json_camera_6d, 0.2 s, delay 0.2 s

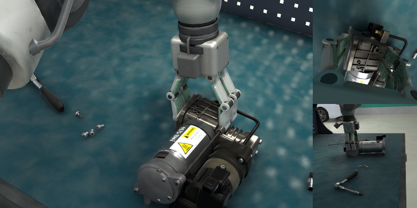R 84 15 825, 11 85 51, 85 18 -49, 75. Camera 576, 3 -80 -61
{"arm": {"position": [0.084, 0.015, 0.825], "rotation": [0.512, -0.489, 0.707, 0.852, 0.181, -0.491], "gripper": 0.075}}

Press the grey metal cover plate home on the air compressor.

{"arm": {"position": [0.084, 0.017, 0.824], "rotation": [0.515, -0.505, 0.692, 0.846, 0.169, -0.506], "gripper": 0.090}}
